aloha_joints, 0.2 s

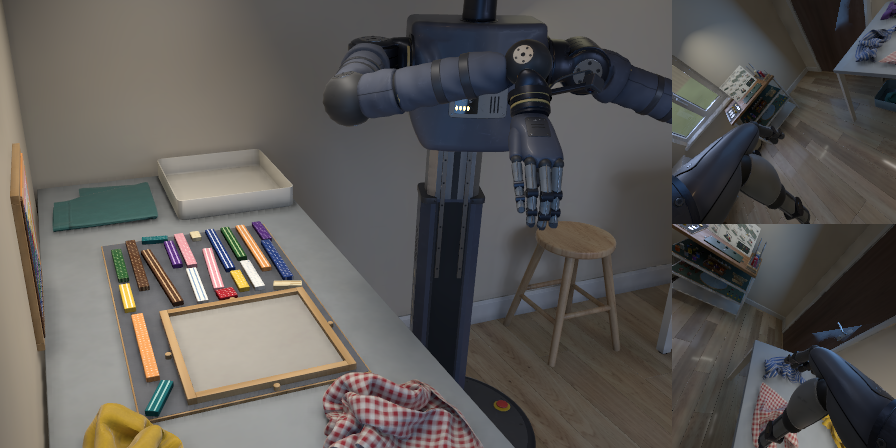R joints 89 13 -73 84 -127 92 -116, 621 4 380, 0 0 -100, 100 0 0, 96, tips 15 -12 123, 21 106 124, 4 106 125, -13 107 122, -28 104 102. L joints -6 68 46 120 76 -98 14, 394 467 390, 0 0 -100, -100 0 0, 96, tips 15 12 123, 23 -106 124, 6 -106 125, -10 -40 66, -22 -39 59. Torso joints 782. Base. Camera 1659 -322 804, -91 1 -40, 1 100 1
[-0.106, 1.185, 0.798, 2.101, 1.334, -1.717, 0.241, 1.00, 0.015, 0.012, 0.123, 0.023, -0.106, 0.124, 0.006, -0.106, 0.125, -0.010, -0.040, 0.066, -0.022, -0.039, 0.059, 1.561, 0.234, -1.268, 1.459, -2.216, 1.606, -2.029, 1.00, 0.015, -0.012, 0.123, 0.021, 0.106, 0.124, 0.004, 0.106, 0.125, -0.013, 0.107, 0.122, -0.028, 0.104, 0.102, 0.782, 0.000, 0.000, 0.000]

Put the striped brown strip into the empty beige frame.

[-0.106, 1.185, 0.798, 2.104, 1.334, -1.718, 0.244, 1.00, 0.015, 0.012, 0.123, 0.023, -0.106, 0.124, 0.006, -0.106, 0.125, -0.010, -0.040, 0.066, -0.022, -0.039, 0.059, 1.561, 0.236, -1.267, 1.462, -2.215, 1.607, -2.028, 1.00, 0.015, -0.012, 0.123, 0.021, 0.106, 0.124, 0.004, 0.106, 0.125, -0.013, 0.107, 0.122, -0.028, 0.104, 0.102, 0.782, 0.000, 0.000, -0.074]
